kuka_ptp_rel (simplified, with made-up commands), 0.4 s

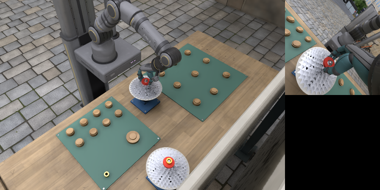R joints 0 33 -3 77 -4 107 172, 428 -38 157, -1 0 -100, -100 -9 1, 34, tips 13 15 105, 21 61 105, 6 62 106. Torso joints 503. Base. Camera 915 -550 892, -45 46 -77, 70 71 1

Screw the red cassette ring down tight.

PTP_REL {A1 0.03, A2 0.02, A3 -0.02, A4 -0.02, A5 0.00, A6 0.00, A7 -0.05}
GRIP(40.0)
SET_thumb({thumb_x -0.4, thumb_y -9.5, thumb_z 0.8})
SET_index({index_x 0.4, index_y 7.5, index_z 0.6})
SET_middle({middle_x 0.2, middle_y 7.6, middle_z 0.6})
